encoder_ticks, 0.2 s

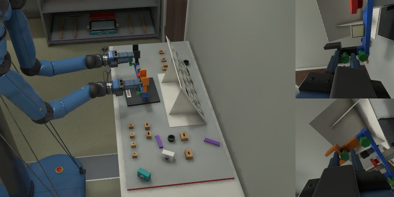R joints -48 13 65 -103 -44 -133, 583 116 187, 100 9 0, -4 49 -87, 34. L joints 25 -7 86 118 -23 132, 572 356 172, 100 7 0, -2 31 -95, 34. Torso joints 751. Base. Camera 467 -1186 1348, 9 71 -70, 99 -13 0
1504,2192,2790,873,1548,535,34,2328,1968,3025,3387,1783,3554,34,751,0,0,2048

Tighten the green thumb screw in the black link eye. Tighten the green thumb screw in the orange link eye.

1504,2193,2793,879,1550,503,9,2330,1967,3025,3386,1782,3582,9,751,0,0,2048
